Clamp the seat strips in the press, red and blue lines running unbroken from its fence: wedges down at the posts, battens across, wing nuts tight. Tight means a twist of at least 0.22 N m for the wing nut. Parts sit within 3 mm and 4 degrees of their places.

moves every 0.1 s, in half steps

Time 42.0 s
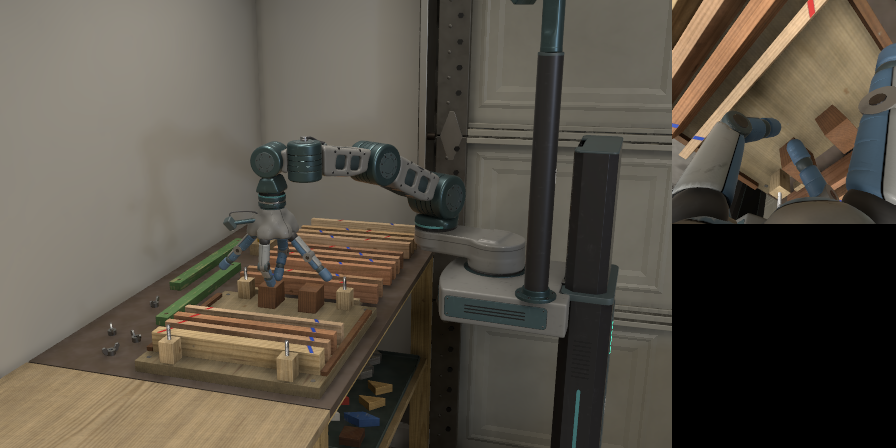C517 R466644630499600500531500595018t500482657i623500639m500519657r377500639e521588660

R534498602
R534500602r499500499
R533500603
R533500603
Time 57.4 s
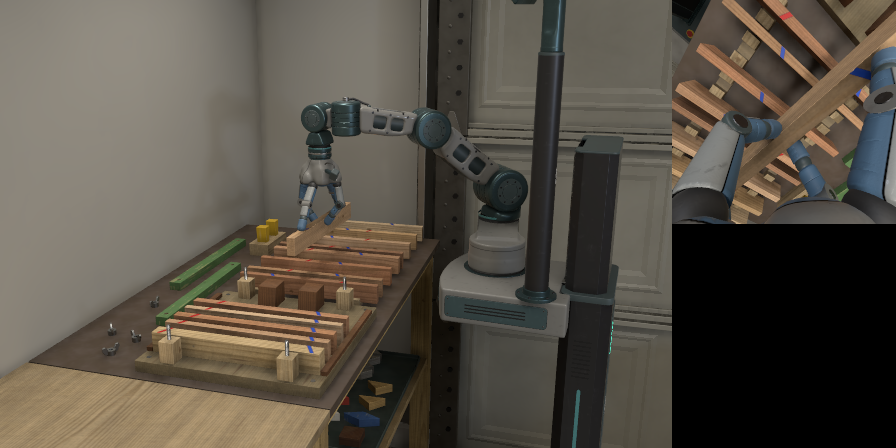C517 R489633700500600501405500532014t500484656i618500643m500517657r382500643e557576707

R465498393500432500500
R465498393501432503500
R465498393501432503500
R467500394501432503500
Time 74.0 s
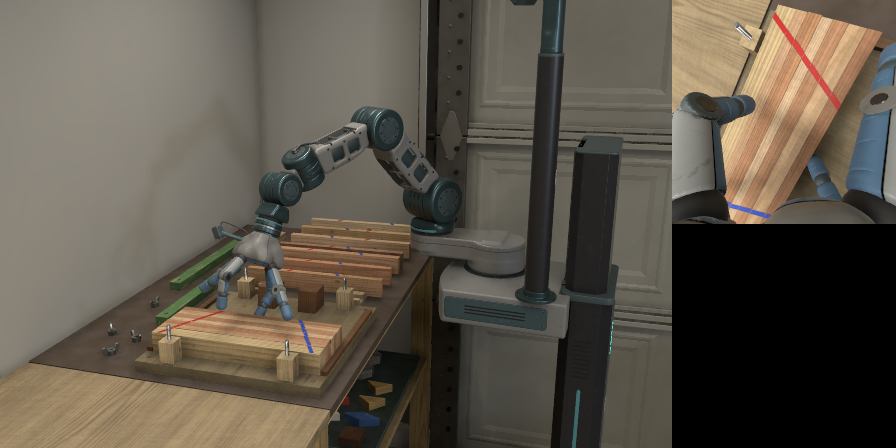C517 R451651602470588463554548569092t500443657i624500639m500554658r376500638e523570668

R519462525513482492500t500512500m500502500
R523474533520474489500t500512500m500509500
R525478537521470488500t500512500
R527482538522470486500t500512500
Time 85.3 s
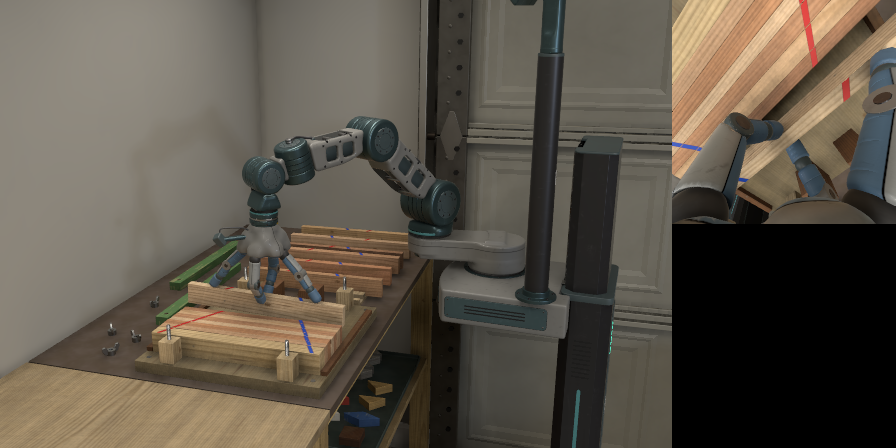C517 R461652615496600502531499595011t500486656i618500643m500516657r382500643e520574657

R502546501499500502500
R506524499
R509512501
R504510501498500496500
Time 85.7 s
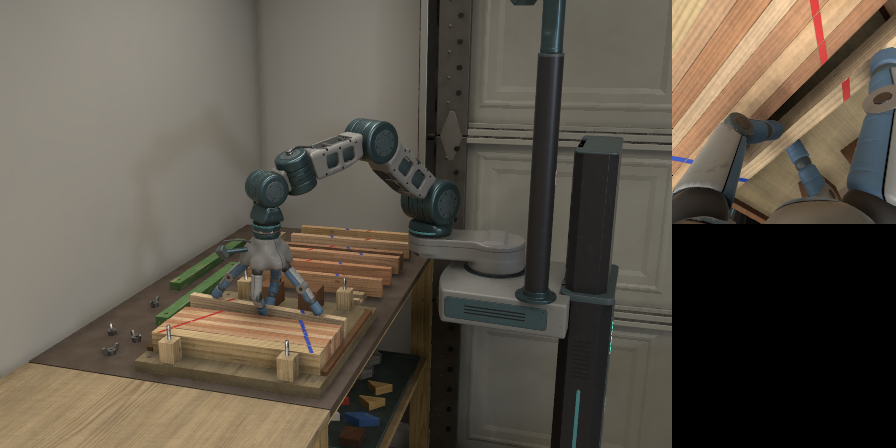C517 R462657615496600501531500595011t500486656i618500643m500516657r382500643e520575658

R502516501497500491500
R499514502497500491500
R498506499
hold
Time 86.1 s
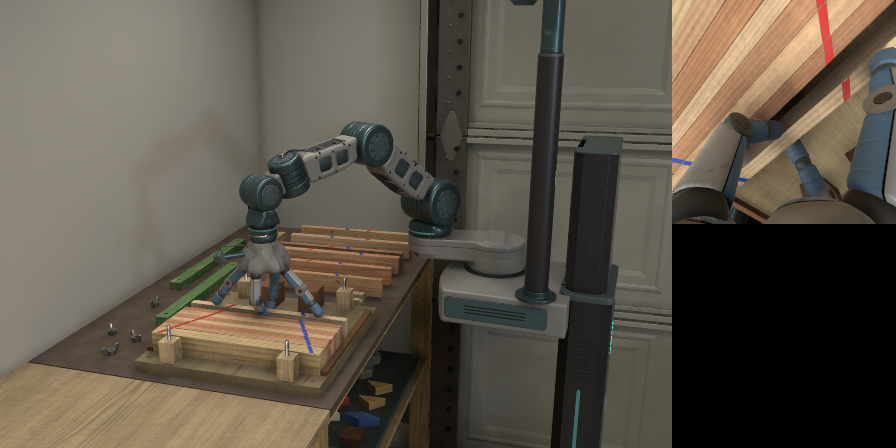C517 R462659615500600500531500595011t500486656i618500643m500516657r382500643e517577658

R500500500
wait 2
R500502500t500511494i497500503m500479488r503500503
Rt500501500i501500500m500501500r499500500
Rt500498500i499500500m500502500r501500500
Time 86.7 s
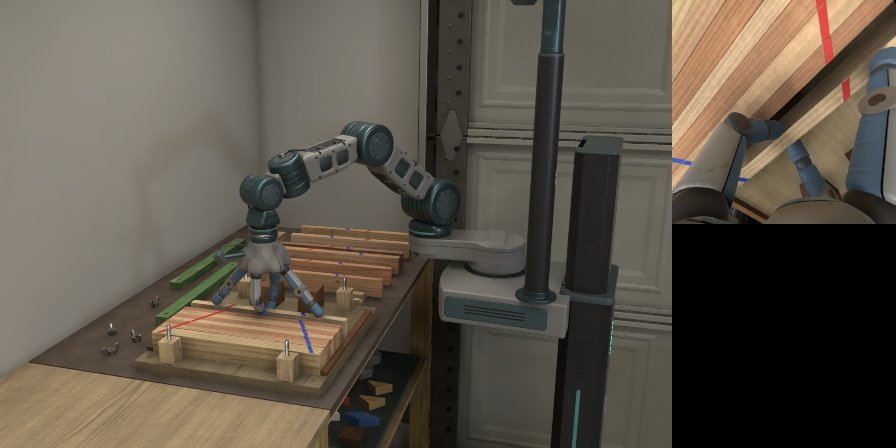C517 R462659615500600500531500595014t500485656i619500643m500518657r382500643e517577658

Rt500498500i501500499m500502500r502500501
Rr502500501
Rt500498500i499500501r501500501
R498490499
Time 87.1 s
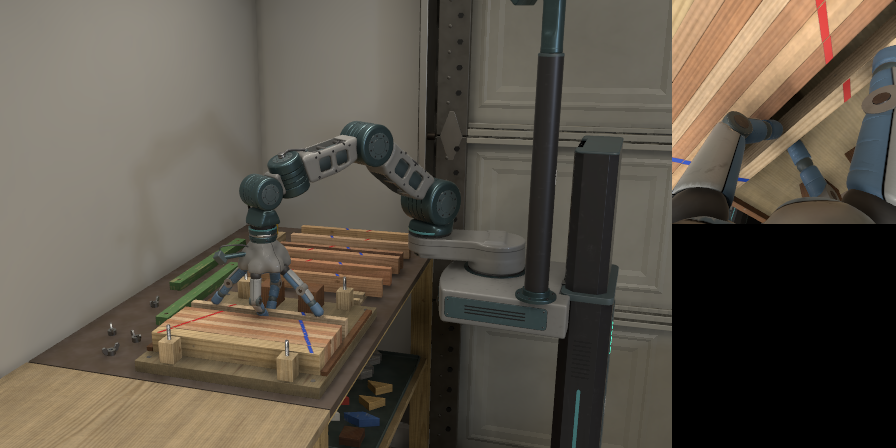C517 R462659615500600500531500595016t500484656i619500642m500520658r382500643e517577658

R500468500t500498500i499500501m500499499
R504446512t500498500i498500501
R509428528t500499501i501500499r498500498
R516438557t500498501i503500497m500501500r496500496
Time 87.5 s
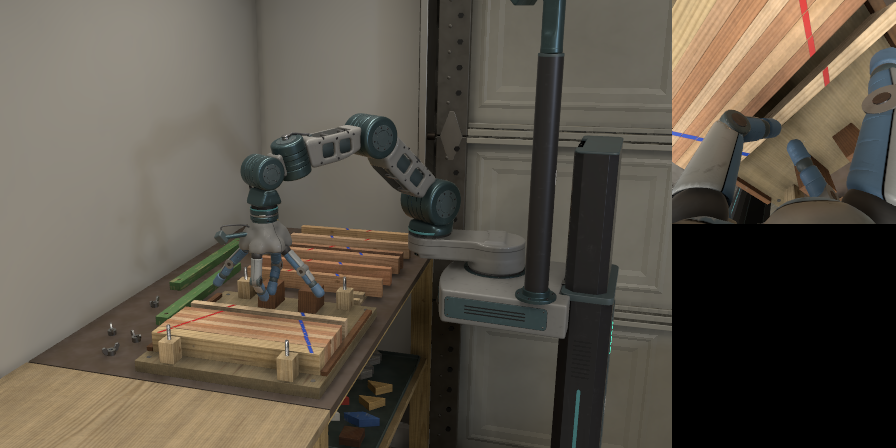C517 R463647619500600499531501595018t500482656i618500643m500518657r382500643e519573661

R526464586t500498501i505500496r495500496
R533486603i505500496m500502501r496500496e541468582
R534494609r497500498
R535498607
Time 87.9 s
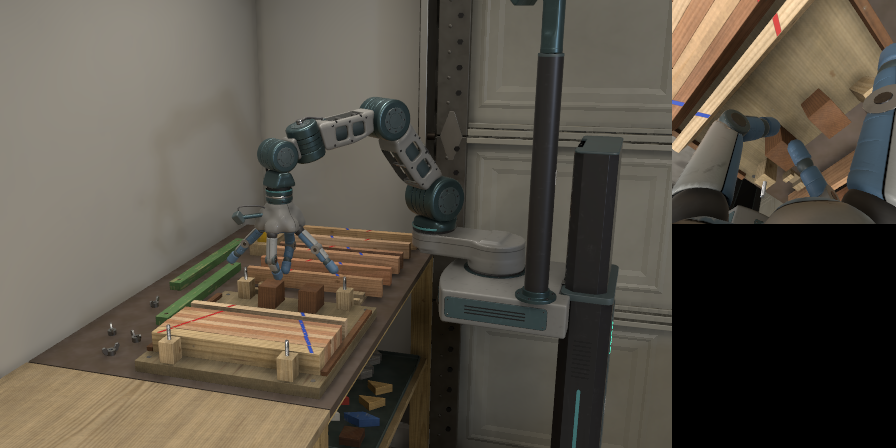C517 R469644640500600499531501595021t500480657i624500638m500520657r377500639e528566677

R533498606r499500499
R533498606500500500500
R533500606499500502500
R536502606498500506500t500498500m500502500
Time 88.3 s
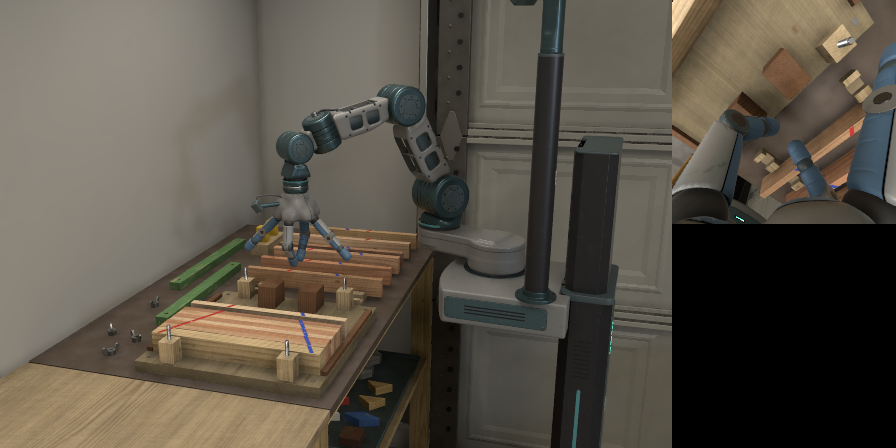C517 R477644662498600499531502595021t500480657i624500638m500520657r376500638e539560692

R536502606497500508500
R535502607497500508500
R534502609494500508500
R535504607494500508500
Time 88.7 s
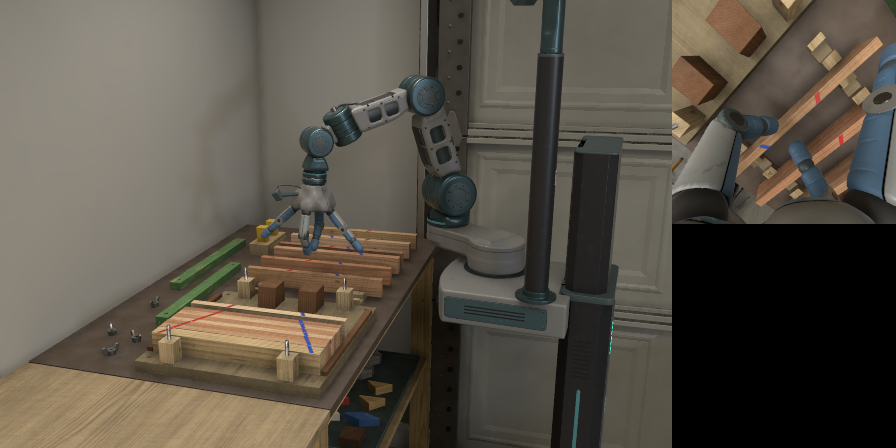C517 R484645685492600495531507595025t500478657i624500638m500522657r376500638e553555706

R537502608496500509500
R535502607496500509500
R535504607496500509500
R535504607494500508500
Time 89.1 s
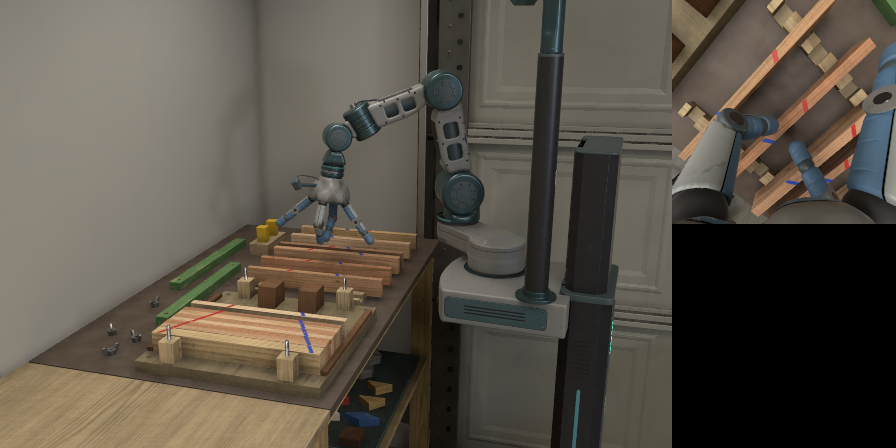C517 R491645705485599492530512595025t500478657i624500638m500522657r376500638e567553716

R535504607494502508500
R530502597496502509500e542502534
R525502576497500508500e531504529
R517502549
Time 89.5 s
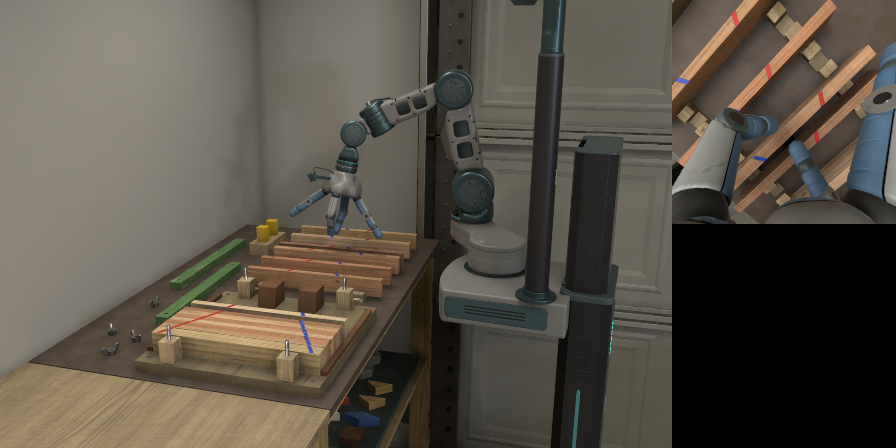C517 R498646726479597489529517594025t500478657i624500638m500522658r376500638e576553723

R505502521
hold
hold
hold
R498512499503500492500
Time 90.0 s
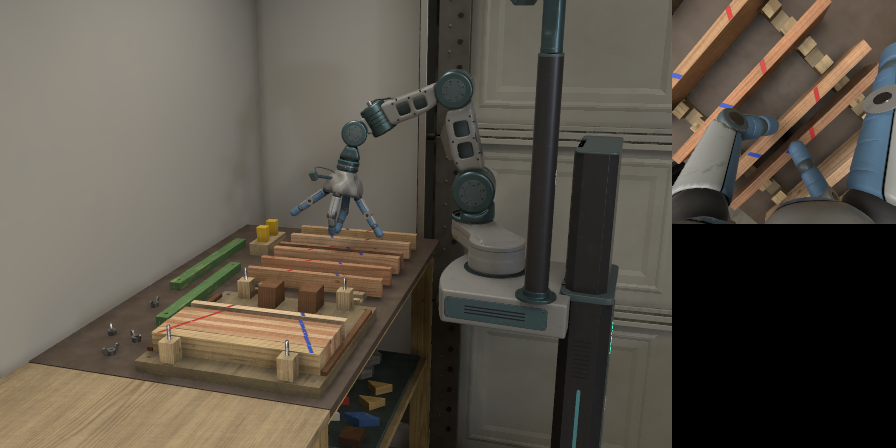C517 R498646727479597489529517594025t500478657i624500638m500522658r376500638e576554723

R498528499509500484500
R496542499513500475500
R497548498515500471500
R498550499512502479500
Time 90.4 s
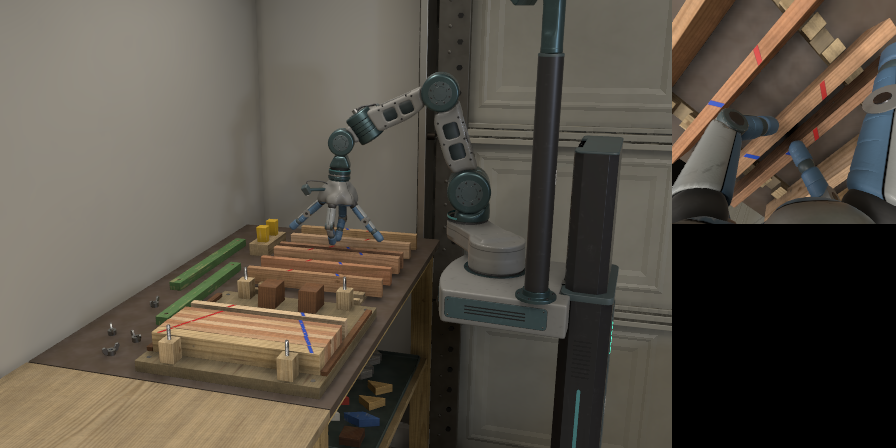C517 R498654727495600496531505595025t500478657i624500638m500522658r376500638e565555722

R498546499508500489500
R502538501
R500530500
R500516500
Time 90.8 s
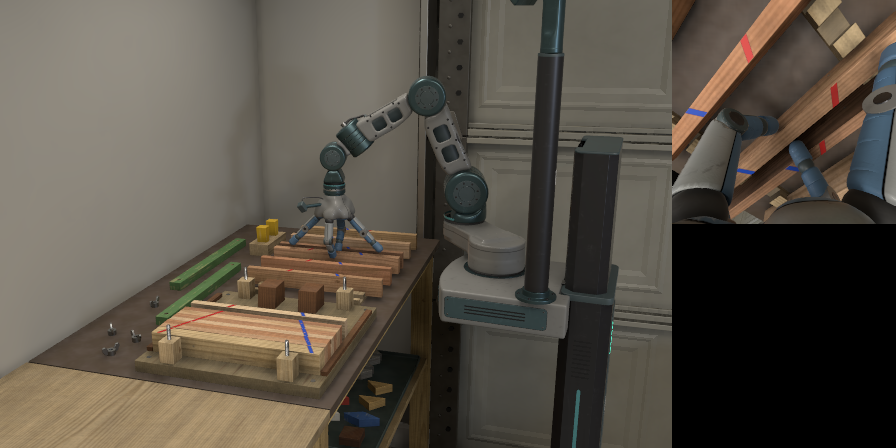C517 R498663727500600500531500595025t500478657i624500638m500522657r376500638e558558721

hold
hold
Rt500504500m500495500
hold
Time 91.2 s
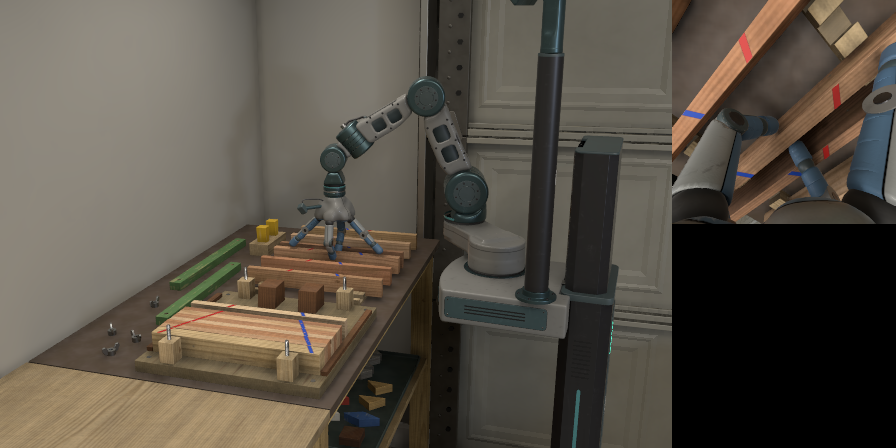C517 R498663727500600500531500595023t500479657i624500638m500521657r376500638e558558721

Rt500504500m500495500
Rt500504500m500499500
Rt500504498m500492496
R501500498t500514492i496500504m500477487r503500503
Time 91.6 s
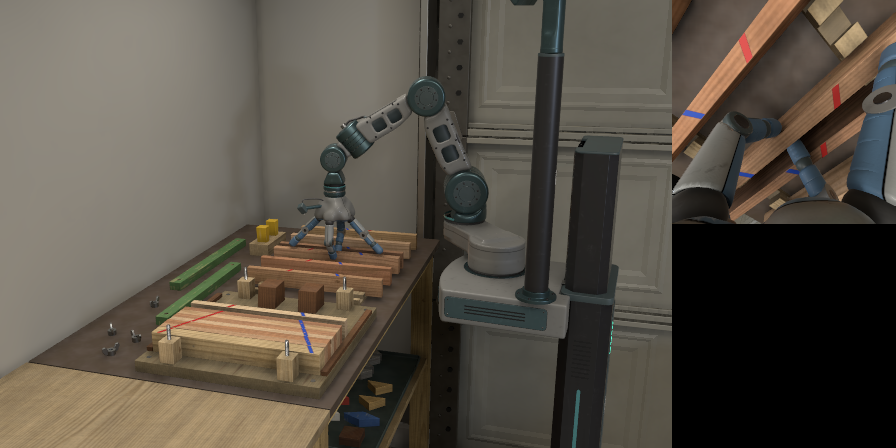C517 R498663727500600500531500595017t500483657i624500638m500518658r376500638e558558721

Rt500522486i493500506m500464475r506500505
Rt500524484m500462472r507500506
R500496500i493500505r507500506
R500478500i493500505r507500505
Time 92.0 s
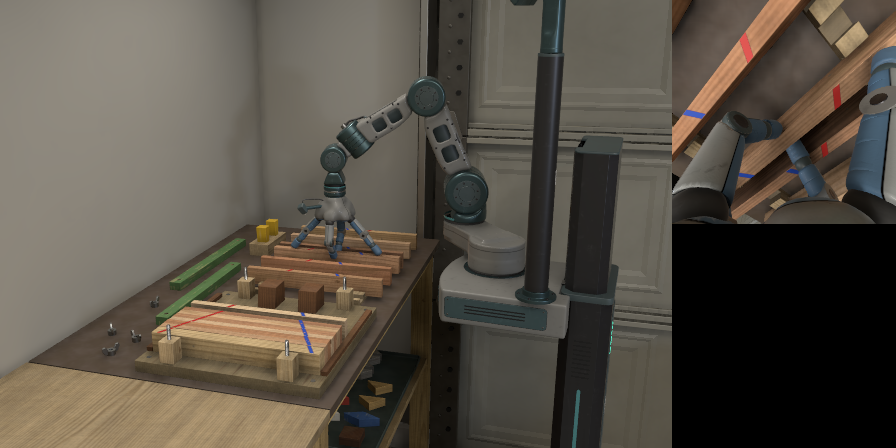C517 R498663727500600500531500595013t500484656i619500643m500517657r381500642e558558721

R498454499t500523486r507500505
R500426500i493500505r507500505
R498406499
R497396491
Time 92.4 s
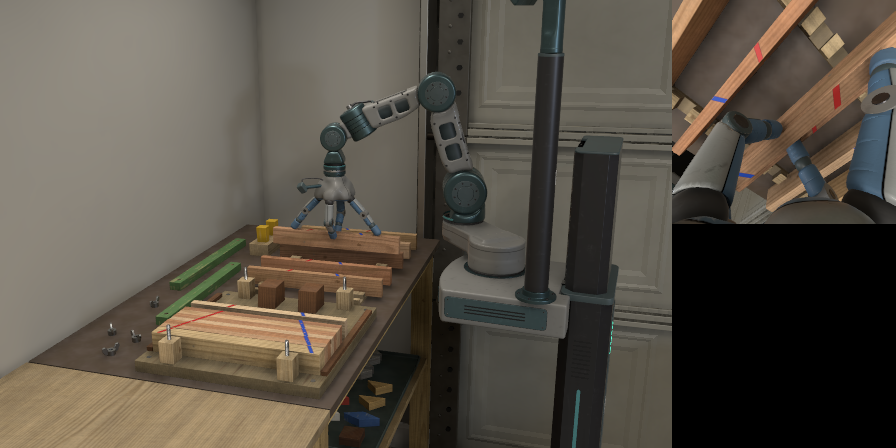C517 R498646727499600500531501595013t500484656i618500643m500517657r382500643e564555720

R493402475
R481432443
R471466412
R464490394502500501500
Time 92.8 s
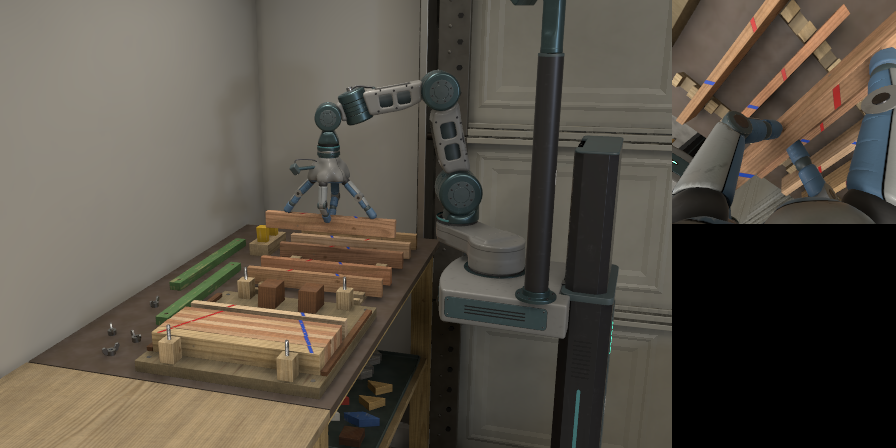C517 R493634713499600500531500595013t500484656i618500643m500517657r382500643e565553716

R463500392
R466504391
R465506393e455510466
R465506393501500503500
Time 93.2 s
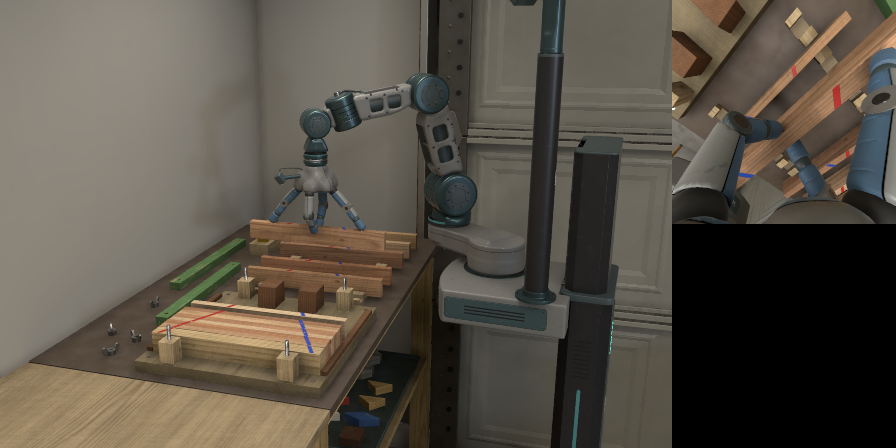C517 R486635691499600501531500595013t500484656i618500643m500517657r382500643e556554709

R467504394
R466504391
R465504393
R465504396499500502500
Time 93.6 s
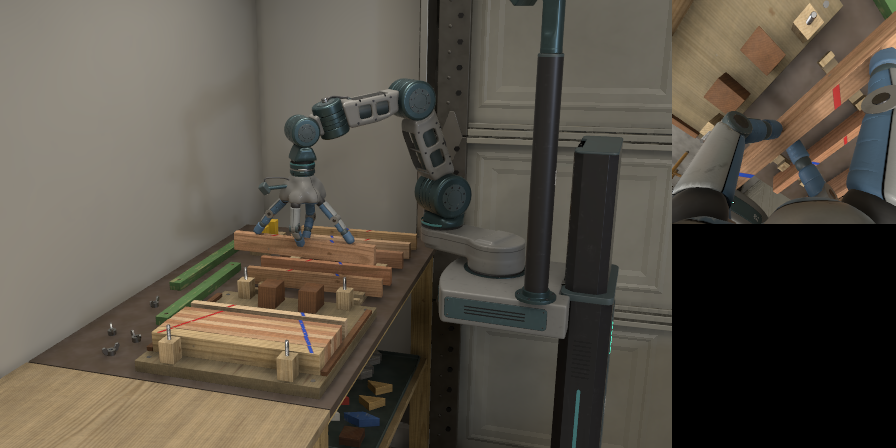C517 R478636668498600501531500595013t500484656i618500643m500517657r382500643e546557698

R465504393499500504500
R465504393
R465504393
R467504394
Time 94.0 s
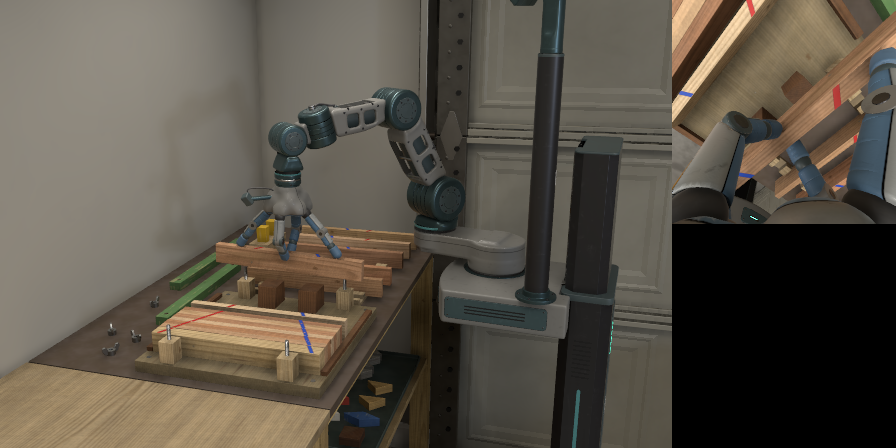C517 R471637645497600501532500595013t500484656i618500643m500517657r382500643e535561684

R467508394501500503500t500522486i493500505m500462471r507500505
R470524403
R474542418e463538440
R483560451e474536467
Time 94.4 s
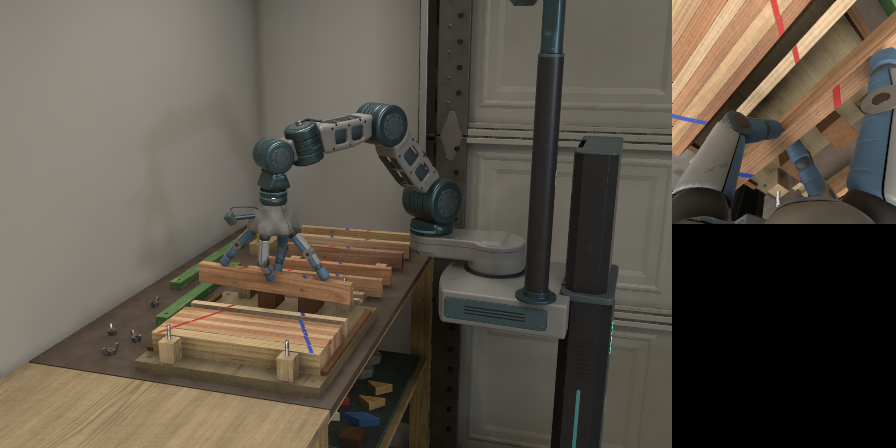C517 R465642628496600502532500595013t500484656i618500643m500516657r382500643e526568668

R494570481
R499562497
R502546501
R504526501499498502500
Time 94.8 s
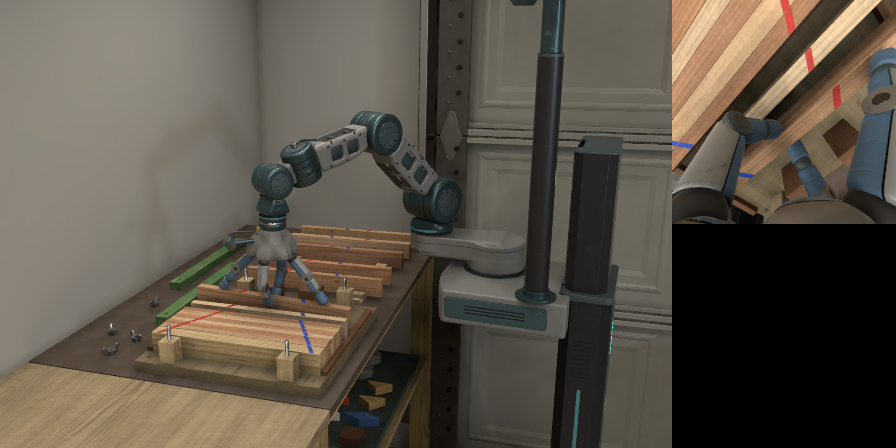C517 R464656625496600502532500595013t500484656i618500643m500516657r382500643e523572666

R507512500
R506510499498500496500
R502516501497500491500
R499514502
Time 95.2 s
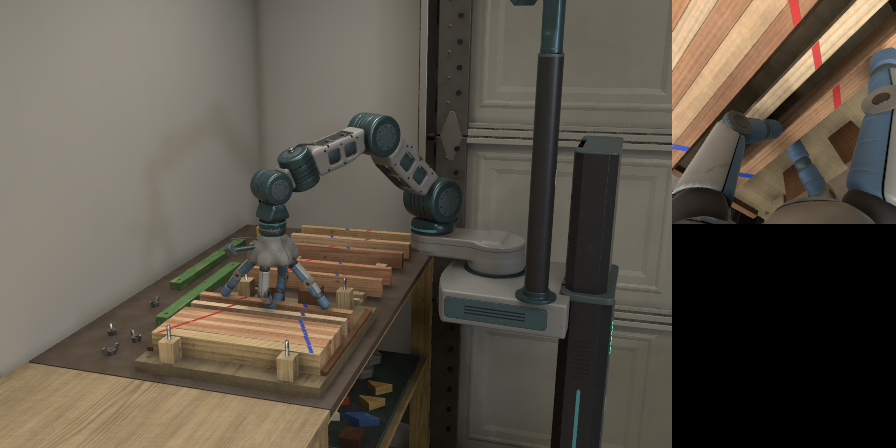C517 R465659625499600500531500595013t500484656i617500644m500516657r382500643e521573666

R499504502498500496500
R500500500
hold
R500500500
hold
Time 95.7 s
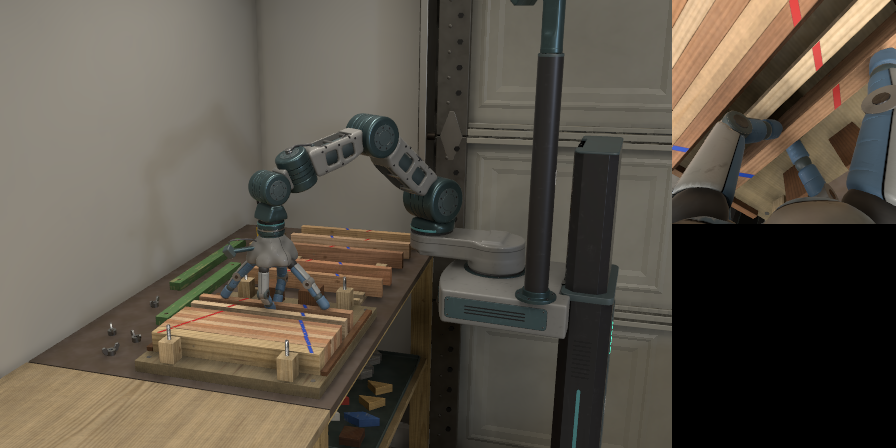C517 R465659625500600500531500595013t500484656i617500643m500516657r382500643e521574666

Rt500517490i495500504m500470479r505500504
Rt500506497i498500501m500489494r502500501
Rt500499500i499500500m500501500r501500500
Rt500498500i499500500m500503500r501500500
Ri500500501
Ri501500500r499500500
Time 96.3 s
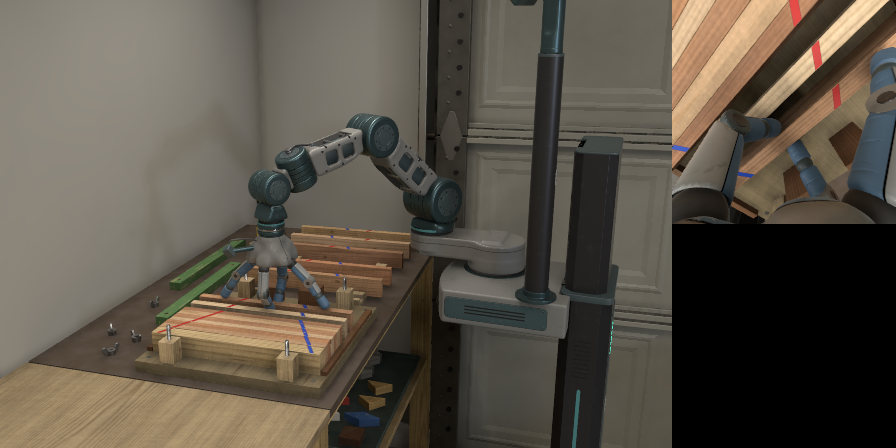C517 R465659625500600500531500595018t500482656i618500643m500519657r382500642e520574666

R499498502i499500501
R501482503
R502460504i497500502r501500501
R504438512i499500500
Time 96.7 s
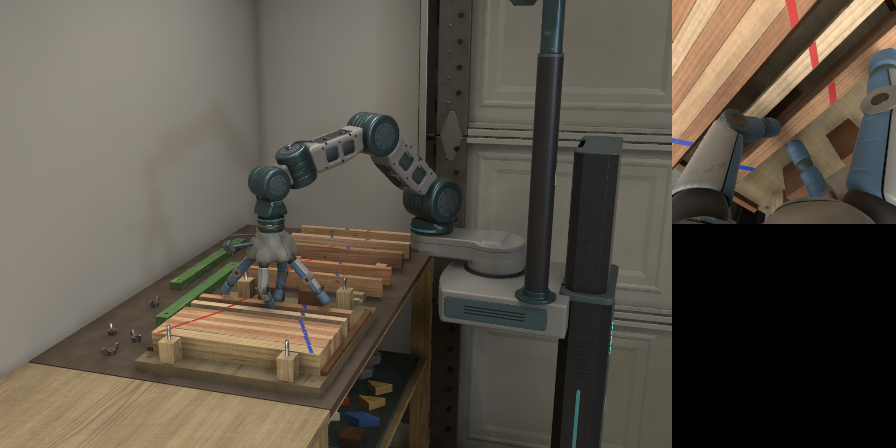C517 R465655625500600500531500595019t500482656i617500644m500520657r381500642e521572667

R509432528t500499500i503500498m500501500r499500499
R518448559t500498501i505500496r497500497
R527472584i506500495r496500496
R529488598t500498501i504500496m500501500r496500497
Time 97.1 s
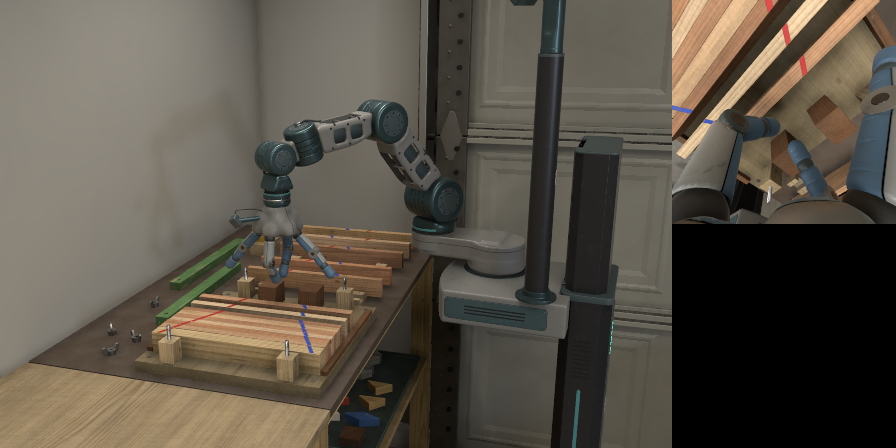C517 R468645636500600499531501595021t500480657i621500641m500520657r379500641e528566676

R531496599i503500497
R532500598r498500499
R532500598500500500500
R534502599496500509500
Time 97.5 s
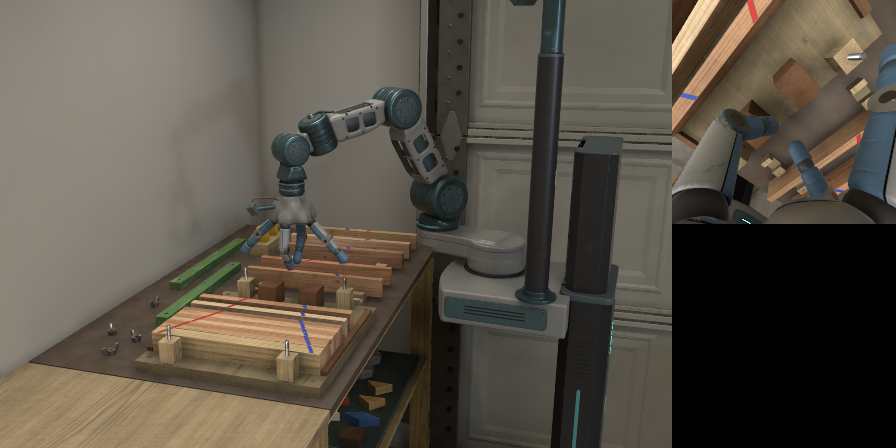C517 R475644657499600499531501595023t500479657i623500638m500521657r376500638e537560690

R534504599492500519500i501500500
R535506600490500522500t500505498i499500501m500492497r501500501
R532506598488500521500t500501500i501500500m500499500r500500499
R527506580490500518500t500507497i497500503m500489495r502500501
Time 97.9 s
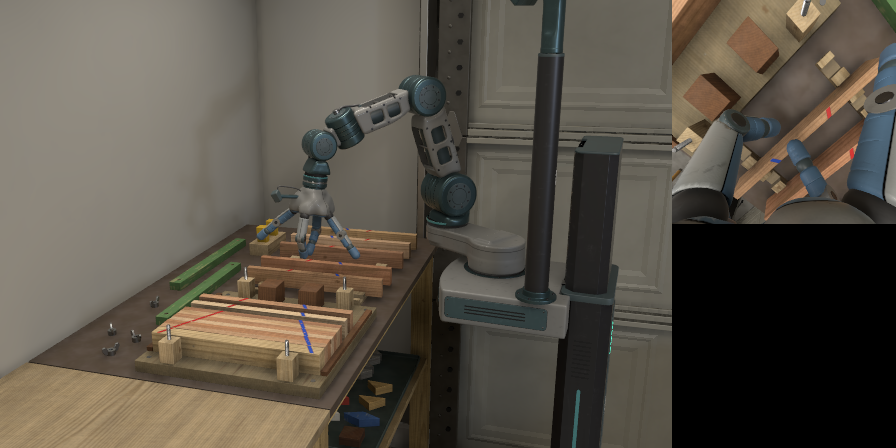C517 R481645675486599493530511595018t500481656i623500638m500518656r376500639e555555706

R522504556493500514500t500499501i501500499m500501501r499500499
R509502528t500498501m500503502
R502502508
hold
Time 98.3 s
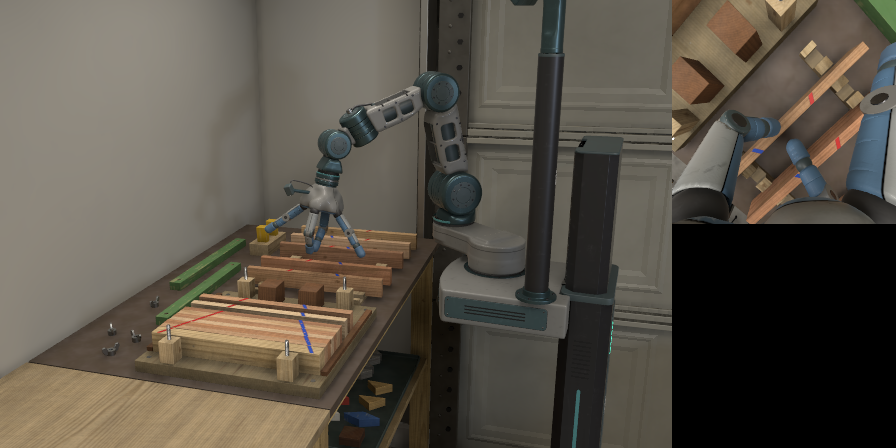C517 R484646685478597489529517594019t500481657i624500638m500518657r376500638e562554711

hold
R500512500504502491500
R497528501510502482500e459514486
R496542499513500475500
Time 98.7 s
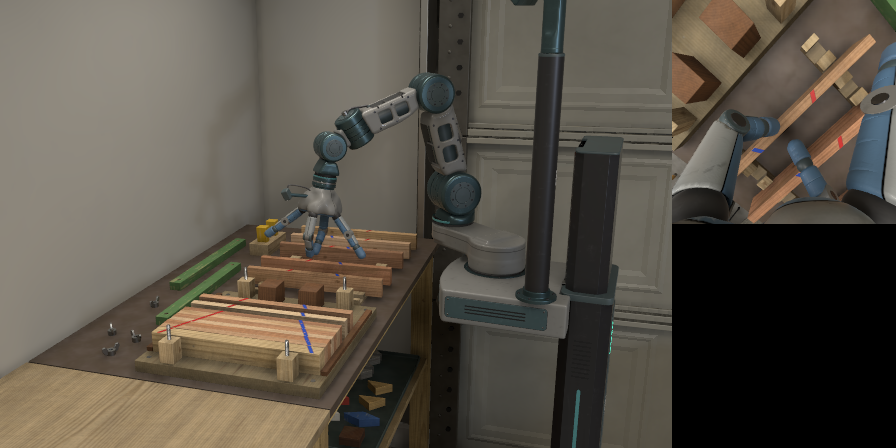C517 R484649685484598492530513594020t500480657i624500638m500520658r376500638e558555709

R498548499515500471500
R497548498512500479500
R497548498506500487500
R502538501
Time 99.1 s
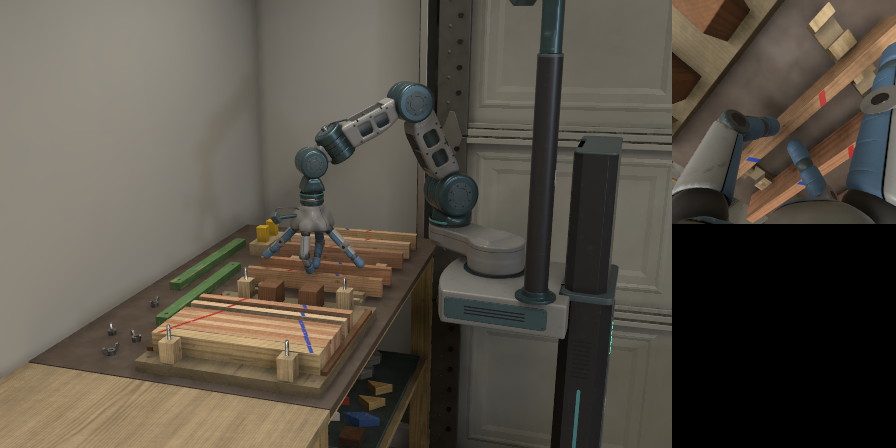C517 R484659685500600500531500595020t500480657i624500638m500520658r376500638e545559704

R501530503
R500518500
hold
hold
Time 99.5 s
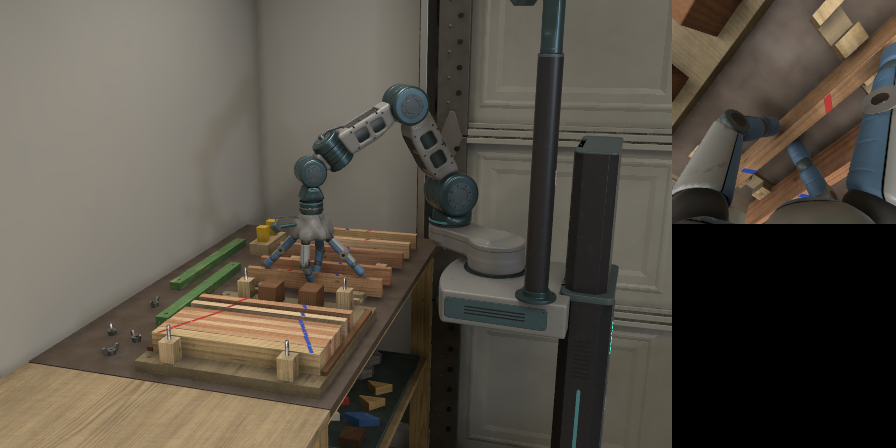C517 R484663685500600500531500595020t500480657i624500638m500520658r376500638e543561704

Rt500504500m500495500
hold
Rt500504500m500495500
Rt500504500m500495500
Rt500504498i499500500m500492496r501500501
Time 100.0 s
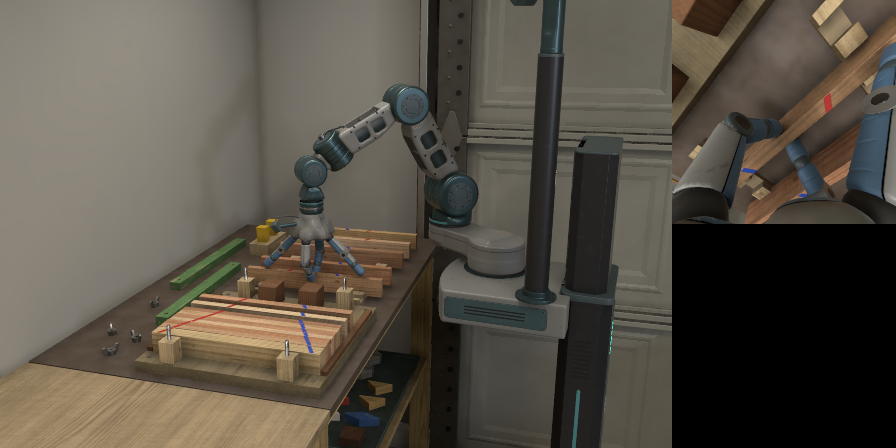C517 R484663685500600500531500595013t500484658i624500638m500516658r376500638e543560704

R501500498t500514492i497500503m500477486r505500505
Rt500522485i493500506m500465474r507500506
Rt500525483m500463471
R500494500i493500505m500463471r507500505
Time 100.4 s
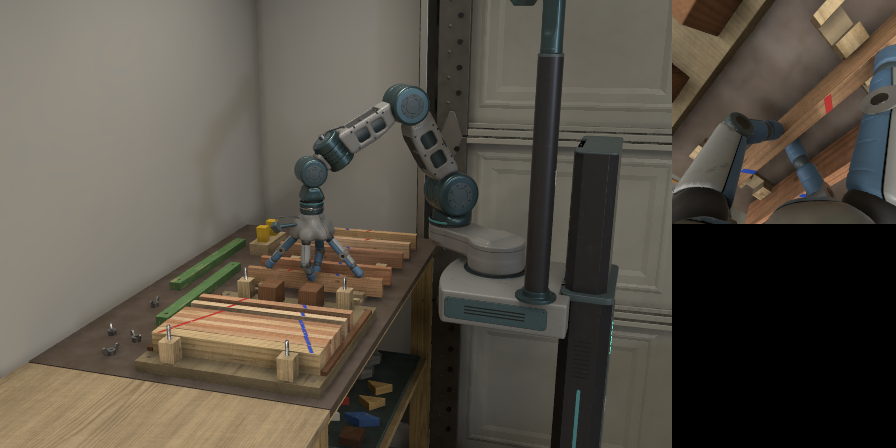C517 R484663685500600500531500595009t500486656i621500641m500514657r380500642e543560704

R500476500t500524485i493500505r507500505
R499454502i493500505
R499428502i493500505r507500505
R498410499
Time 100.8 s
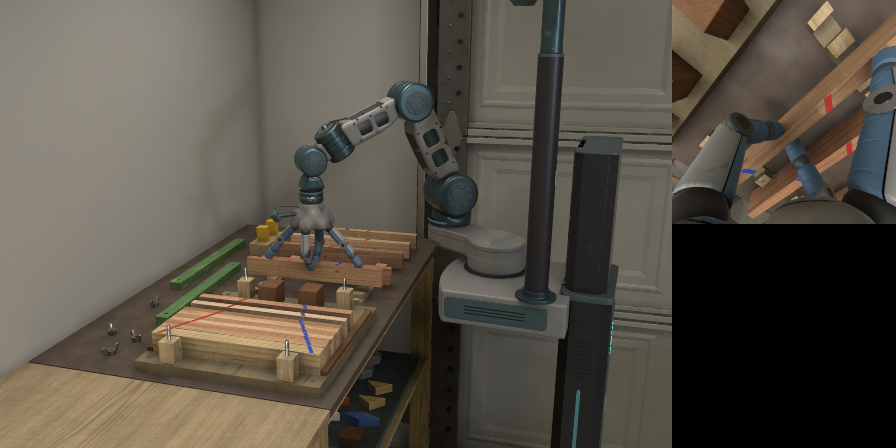C517 R484655685500600500531500595009t500486656i619500642m500514657r381500643e547558705

R497398491
R493400478
R483428444502500501500
R470460413
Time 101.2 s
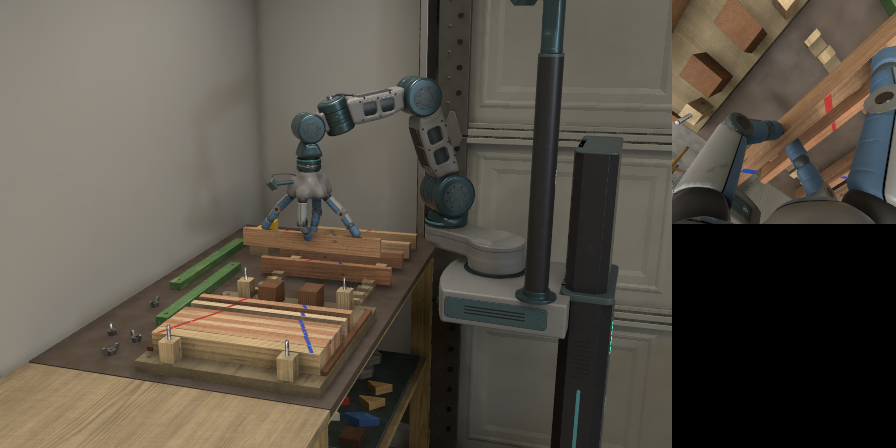C517 R482635680499600500531501595009t500486656i619500642m500514657r382500643e550556703

R465486393503500502500
R463496392
R467500394501500503500
R465502396499500504500e453524438
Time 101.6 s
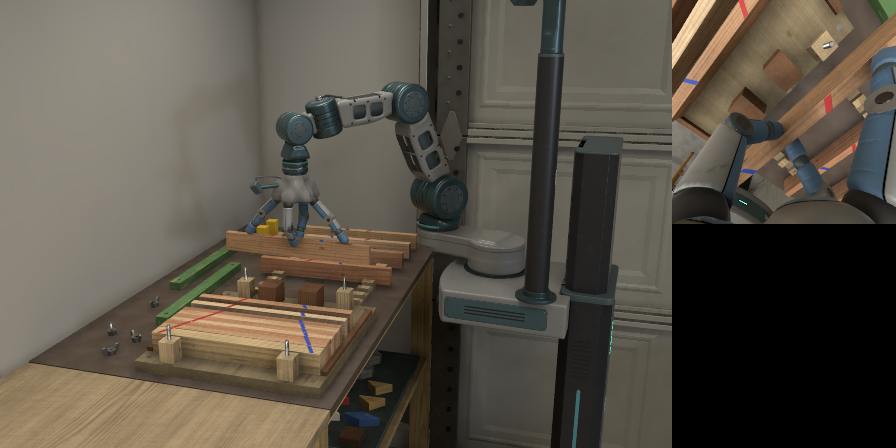C517 R476633660499600501532499595009t500486656i619500642m500514657r382500643e539558690

R465506396501500506500
R469514401
R474540421
R483566451
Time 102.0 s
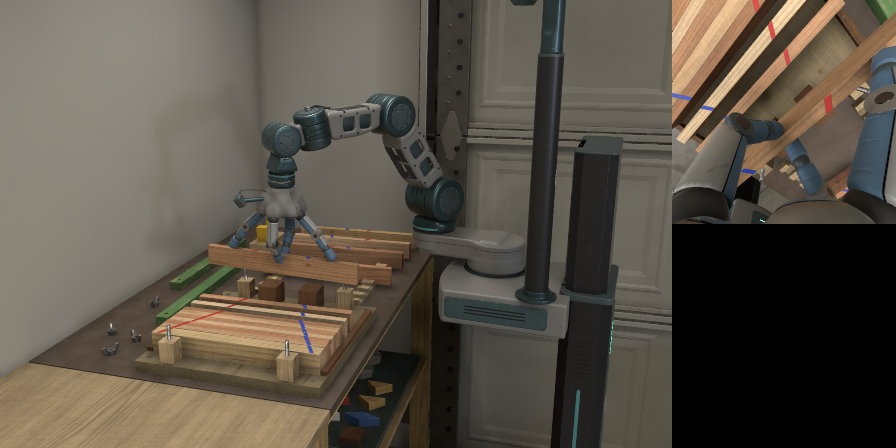C517 R468637637496600502532499595009t500486656i619500642m500514657r382500643e530564676

R493578483
R499578497
R502564501t500523485i493500505m500462470r507500505
R502544501499500502500
